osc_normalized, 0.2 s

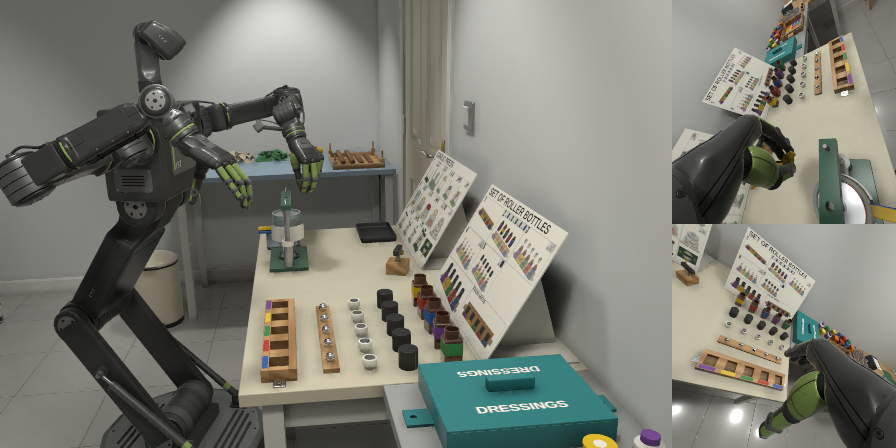R 365 -426 313, -1 0 -100, 100 0 -1, 96, tips 15 -12 123, 21 106 124, 4 106 125, -13 107 122, -28 104 102. L 422 46 232, -1 0 -100, -71 70 0, 9, tips 16 -34 124, 24 -58 125, 6 -59 125, -10 -43 56, -22 -42 51. Base. Camera 825 -1552 597, -19 94 -28, 98 19 -3

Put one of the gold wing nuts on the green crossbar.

[0.001, -0.002, -0.001, 0.000, 0.000, 0.000, -1.00, 0.000, 0.000, 0.000, 0.000, 0.000, 0.000, 0.000, 0.000, 0.000, 0.000, 0.000, 0.000, 0.000, 0.000, 0.000, -0.190, -0.156, 0.074, -0.008, -0.001, -0.291, 1.00, 0.000, 0.000, 0.000, 0.000, 0.000, 0.000, 0.000, 0.000, 0.000, 0.000, 0.000, 0.000, 0.000, 0.000, 0.000, 0.000, 0.000, 0.000]
